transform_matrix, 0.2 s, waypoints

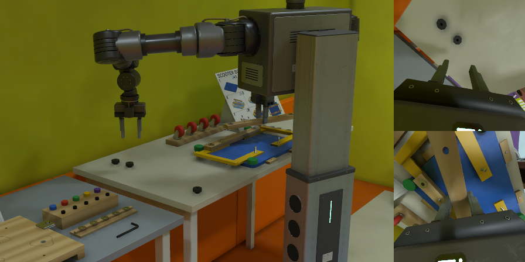R 423 -161 113, 0 0 -100, -100 3 0, 37. L 411 460 142, 0 0 -100, -53 -85 0, 49. Base. Camera -1430 1272 727, 83 -49 -28, -51 -86 0
right matrix: -0.027 -1.000 0.004 0.423 -1.000 0.027 0.001 -0.161 -0.001 -0.004 -1.000 0.113; gripper: 0.037
left matrix: 0.851 -0.525 0.001 0.411 -0.525 -0.851 -0.002 0.460 0.002 0.001 -1.000 0.142; gripper: 0.049
base: 0.000 0.000 0.000

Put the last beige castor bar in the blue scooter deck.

right matrix: 0.241 -0.970 0.004 0.379 -0.970 -0.241 0.002 -0.133 -0.001 -0.004 -1.000 0.108; gripper: 0.027
left matrix: 0.851 -0.525 0.001 0.410 -0.525 -0.851 -0.002 0.460 0.002 0.001 -1.000 0.142
